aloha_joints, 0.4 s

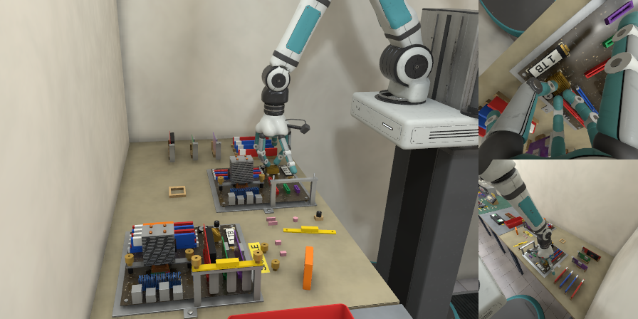R joints 2 23 132 0 25 -1, 445 -16 851, 1 0 -100, 100 -2 1, 16, tips 0 -14 147, 112 -37 130, 10 13 147, -10 14 147, -112 -36 129. Torso joints 673. Base. Camera 760 1122 1332, -17 -91 -38, -98 18 1
[0.043, 0.396, 2.297, 0.001, 0.441, -0.024, 0.10, 0.000, -0.014, 0.147, 0.112, -0.037, 0.130, 0.010, 0.013, 0.147, -0.010, 0.014, 0.147, -0.112, -0.036, 0.129, 0.673, 0.000, 0.000, 0.000]

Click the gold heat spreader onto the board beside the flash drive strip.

[0.043, 0.396, 2.296, 0.001, 0.441, -0.024, 0.00, 0.000, -0.006, 0.147, 0.113, -0.037, 0.129, 0.004, 0.006, 0.147, -0.006, 0.007, 0.147, -0.113, -0.036, 0.130, 0.673, 0.000, 0.000, 0.000]
